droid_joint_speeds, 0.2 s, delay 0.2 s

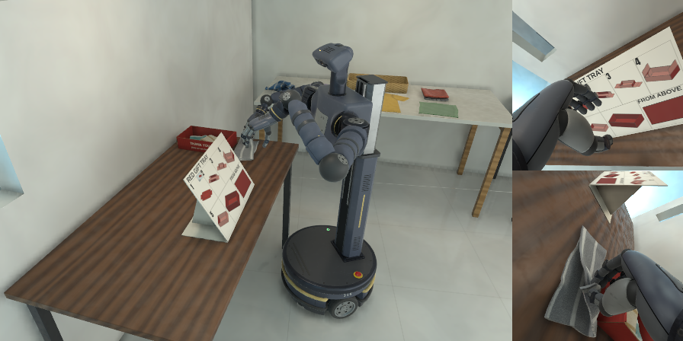R joints 107 122 -118 120 114 -47 -85, 339 -443 844, 39 -7 -92, 46 88 13, 7, tips 17 40 121, 20 59 124, 4 65 125, -13 60 122, -28 62 109. L joints 90 54 -55 130 73 -95 57, 460 170 1096, 13 -3 -99, -97 22 -14, 52, tips 15 -13 124, 21 -80 125, 4 -80 125, -13 -80 122, -28 -82 110. Torso joints 617. Base. Camera 753 1400 1703, -20 -84 -50, -97 24 -1

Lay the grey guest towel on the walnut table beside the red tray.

[-0.02, 0.08, -0.13, 0.03, -0.02, 0.08, -0.12, 1.00, 0.000, 0.000, 0.000, 0.000, 0.000, 0.000, 0.000, 0.000, 0.000, 0.000, 0.000, 0.000, 0.000, 0.000, 0.000, 0.00, 0.00, 0.00, 0.00, 0.00, 0.00, 0.00, 0.46, 0.000, 0.000, 0.000, 0.000, 0.000, 0.000, 0.000, 0.000, 0.000, 0.000, 0.000, 0.000, 0.000, 0.000, 0.000, 0.000, 0.000, 0.000, 0.00]
